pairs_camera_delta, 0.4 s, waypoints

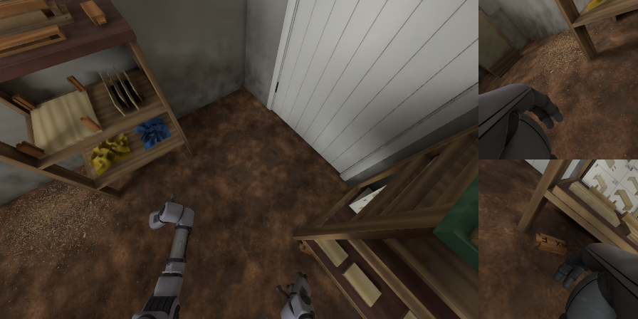R 287 635 835, 0 45 89, 82 -51 26, 65, tips 15 7 124, 24 87 126, 5 87 125, -11 40 66, -27 37 60. L -385 304 830, 0 46 89, 99 -11 6, 66, tips 15 -6 124, 24 -87 125, 5 -87 125, -11 -40 66, -27 -38 59. Base. Head 0 63. Camera 1115, 0 -45 -89

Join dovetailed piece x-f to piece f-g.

R: position x=+0 y=+3 z=+6 rotation rx=-0.1 ry=-0.1 rz=+0.2 grip=-1 thumb thumb_x=+0 thumb_y=+0 thumb_z=+0 index index_x=+0 index_y=+0 index_z=+0 middle middle_x=+0 middle_y=+0 middle_z=+0 ring ring_x=+0 ring_y=+0 ring_z=+0 little little_x=+0 little_y=+0 little_z=+0 | L: position x=+0 y=+3 z=+6 rotation rx=+0.0 ry=+0.3 rz=+0.6 grip=+1 thumb thumb_x=+0 thumb_y=+0 thumb_z=+0 index index_x=+0 index_y=+0 index_z=+0 middle middle_x=+0 middle_y=+0 middle_z=+0 ring ring_x=+0 ring_y=+0 ring_z=-1 little little_x=+0 little_y=+0 little_z=+0 | base forward=+0 left=+0 turn_left=+0.0
